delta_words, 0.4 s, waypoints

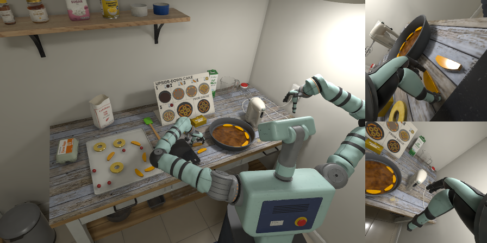R 575 622 936, 0 100 0, -9 0 100, 81, tips 13 -10 103, 18 89 104, 3 90 105. L 125 952 972, 0 100 0, -95 0 -31, 42, tips 13 -2 104, 12 -76 105, 6 -36 62. Base. Camera 964, 2 62 78, 100 -4 0

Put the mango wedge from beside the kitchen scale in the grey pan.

R right 0 L up 2 close 18t501489500i501510500m500500496 B500500500
